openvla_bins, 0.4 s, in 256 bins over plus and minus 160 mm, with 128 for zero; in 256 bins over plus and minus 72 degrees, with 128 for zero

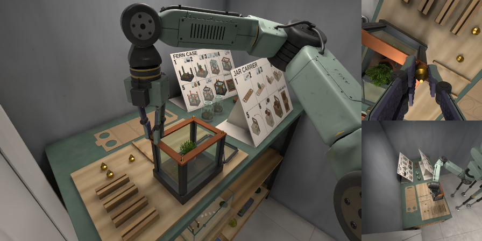R -71 32 454, 2 85 53, -96 -14 26, 17. Base. Camera 444, -1 -85 -53

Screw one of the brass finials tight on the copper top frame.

128 128 128 129 203 175 0 128 128 128
